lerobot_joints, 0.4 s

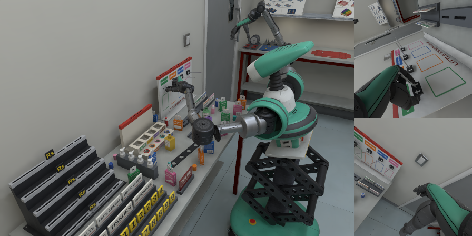R joints 163 67 -90 83 96 -110 17, 444 -399 1237, 0 0 -100, 100 0 0, 96, tips 15 -12 123, 21 106 124, 4 106 125, -13 107 122, -28 104 102. L joints 103 50 -76 103 61 -31 -48, 693 85 1026, 94 1 -33, -1 100 0, 18, tips 15 -23 124, 17 -68 126, 7 -45 63, -10 -43 55, -22 -42 51. Torso joints 137. Base. Camera -129 1293 1675, 47 -73 -51, -85 -52 -3
{"right_j1.pos": 162.7, "right_j2.pos": 66.8, "right_j3.pos": -89.6, "right_j4.pos": 83.1, "right_j5.pos": 95.8, "right_j6.pos": -109.5, "right_j7.pos": 17.3, "right_grip.pos": 100, "right_thumb_x.pos": 15.0, "right_thumb_y.pos": -12.0, "right_thumb_z.pos": 123.1, "right_index_x.pos": 21.1, "right_index_y.pos": 105.6, "right_index_z.pos": 124.2, "right_middle_x.pos": 4.0, "right_middle_y.pos": 106.3, "right_middle_z.pos": 125.3, "right_ring_x.pos": -12.5, "right_ring_y.pos": 106.7, "right_ring_z.pos": 121.6, "right_little_x.pos": -28.1, "right_little_y.pos": 104.4, "right_little_z.pos": 102.2, "left_j1.pos": 102.6, "left_j2.pos": 50.1, "left_j3.pos": -75.8, "left_j4.pos": 103.4, "left_j5.pos": 61.2, "left_j6.pos": -31.1, "left_j7.pos": -48.1, "left_grip.pos": 19, "left_thumb_x.pos": 14.7, "left_thumb_y.pos": -23.3, "left_thumb_z.pos": 124.3, "left_index_x.pos": 16.7, "left_index_y.pos": -68.4, "left_index_z.pos": 125.5, "left_middle_x.pos": 6.8, "left_middle_y.pos": -44.7, "left_middle_z.pos": 62.8, "left_ring_x.pos": -9.9, "left_ring_y.pos": -43.1, "left_ring_z.pos": 55.4, "left_little_x.pos": -22.0, "left_little_y.pos": -41.7, "left_little_z.pos": 50.7, "t1.pos": 137.1, "forward.pos": 0.0, "left.pos": 0.0, "turn_left.pos": 0.0}

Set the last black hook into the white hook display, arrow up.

{"right_j1.pos": 162.7, "right_j2.pos": 66.8, "right_j3.pos": -89.7, "right_j4.pos": 83.1, "right_j5.pos": 95.8, "right_j6.pos": -109.5, "right_j7.pos": 17.3, "right_grip.pos": 100, "right_thumb_x.pos": 14.9, "right_thumb_y.pos": -12.0, "right_thumb_z.pos": 123.1, "right_index_x.pos": 21.1, "right_index_y.pos": 105.6, "right_index_z.pos": 124.3, "right_middle_x.pos": 3.9, "right_middle_y.pos": 106.3, "right_middle_z.pos": 125.3, "right_ring_x.pos": -12.6, "right_ring_y.pos": 106.7, "right_ring_z.pos": 121.6, "right_little_x.pos": -28.2, "right_little_y.pos": 104.3, "right_little_z.pos": 102.2, "left_j1.pos": 102.5, "left_j2.pos": 49.6, "left_j3.pos": -75.9, "left_j4.pos": 102.7, "left_j5.pos": 61.5, "left_j6.pos": -30.9, "left_j7.pos": -48.5, "left_grip.pos": 4, "left_thumb_x.pos": 15.7, "left_thumb_y.pos": -35.1, "left_thumb_z.pos": 121.2, "left_index_x.pos": 16.4, "left_index_y.pos": -56.2, "left_index_z.pos": 122.3, "left_middle_x.pos": 6.8, "left_middle_y.pos": -44.8, "left_middle_z.pos": 62.8, "left_ring_x.pos": -10.0, "left_ring_y.pos": -43.3, "left_ring_z.pos": 55.1, "left_little_x.pos": -21.3, "left_little_y.pos": -40.9, "left_little_z.pos": 51.4, "t1.pos": 137.1, "forward.pos": 0.2, "left.pos": -0.2, "turn_left.pos": 0.0}
